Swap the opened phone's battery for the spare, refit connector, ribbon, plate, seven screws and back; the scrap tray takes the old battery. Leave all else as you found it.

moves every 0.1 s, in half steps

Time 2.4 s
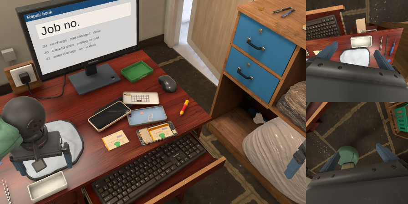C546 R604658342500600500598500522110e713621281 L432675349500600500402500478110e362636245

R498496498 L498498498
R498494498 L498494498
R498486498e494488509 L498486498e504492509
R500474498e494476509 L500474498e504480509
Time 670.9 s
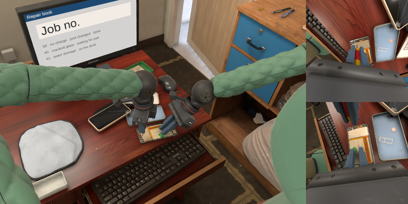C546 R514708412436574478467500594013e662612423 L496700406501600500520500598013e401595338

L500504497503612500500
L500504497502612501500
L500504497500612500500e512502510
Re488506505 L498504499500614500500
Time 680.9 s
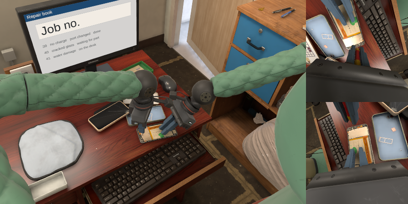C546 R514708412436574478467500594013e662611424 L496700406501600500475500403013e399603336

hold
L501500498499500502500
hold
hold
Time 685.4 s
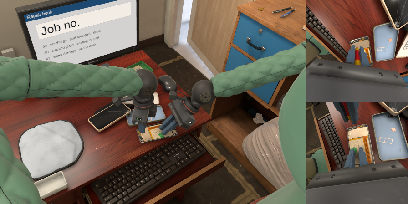C546 R514708412436574478467500594013e661610424 L496699407501600500511500599013e403590340

L500502497500386500500e499520502
L500496497500388500500e499516502
L500496497500386500500e500516500
L500496497500386500500
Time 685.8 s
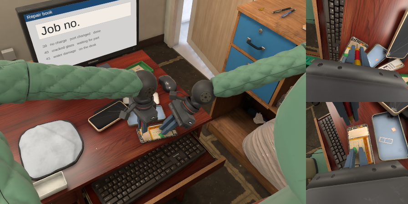C546 R514708412436574478467500594013e662611423 L496699407501600500435500576013e402593339

L498496499498386499500e502516501
L498498499498390499500
L498498499500388500500
L500500497500390500500e502518501
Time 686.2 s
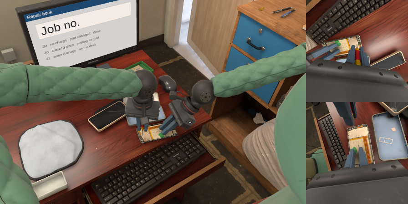C546 R514708412436574478467500594013e662611423 L496699407501600500401501513013e401596338

L500498497500386500500
L500496497500386500500
L500498497500386500500e498522499
Re488508505 L498498499500388500500
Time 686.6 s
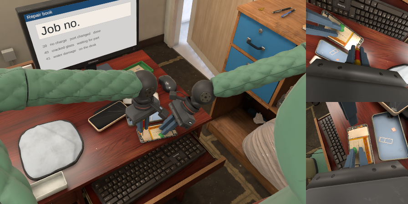C546 R514708412436574478467500594013e662611423 L496699407501600501430501429013e400598337

L500496497497394500500
L500496497500432500500
L500504497500472500500
hold
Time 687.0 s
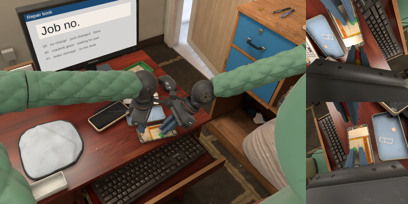C546 R514708412436574478467500594013e662611423 L496700407500600500475500403013e400600337

L501500498
L500500497500500503500
L500500497
hold
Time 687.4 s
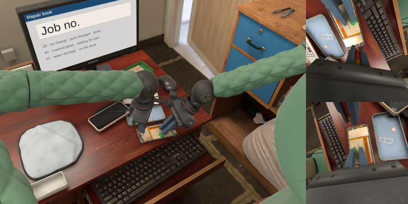C546 R514708412436574478467500594013e662611423 L496700407499600500475500403013e401600337

hold
hold
L498498499501500498500
L498496499500500497500
hold
